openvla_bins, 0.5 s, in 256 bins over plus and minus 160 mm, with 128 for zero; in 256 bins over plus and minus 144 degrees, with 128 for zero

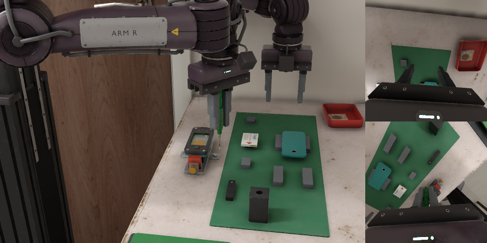R 71 -1 912, 4 91 42, -84 26 -48, 13. L 240 -59 1120, 4 91 42, 98 5 -20, 62. Base. Camera 496, -4 -90 -42

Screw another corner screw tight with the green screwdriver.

122 105 178 126 80 105 1 128 128 128 128 128 128 143 128 128 128
